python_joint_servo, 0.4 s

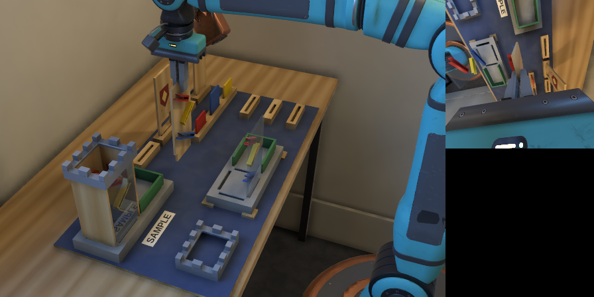R joints -1 -3 96 0 86 89, 627 11 264, 0 0 -100, 100 4 0, 5. Camera 120 890 842, 33 -73 -60, -91 -42 0
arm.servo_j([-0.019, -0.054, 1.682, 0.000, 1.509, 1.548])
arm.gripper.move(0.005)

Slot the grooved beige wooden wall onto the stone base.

arm.servo_j([-0.042, -0.219, 1.843, 0.000, 1.518, 1.569])
arm.gripper.move(0.000)
